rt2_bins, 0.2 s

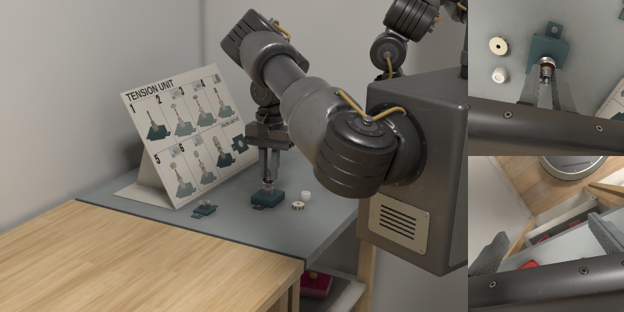R 306 -124 191, -10 -10 -99, -10 99 -9, 110. L 583 -9 72, 0 0 -100, 90 44 0, 17. Camera -559 951 637, 76 -57 -33, -60 -80 1

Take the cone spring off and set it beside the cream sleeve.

0 128 128 128 128 128 128 0 128 128 144 128 128 128 221
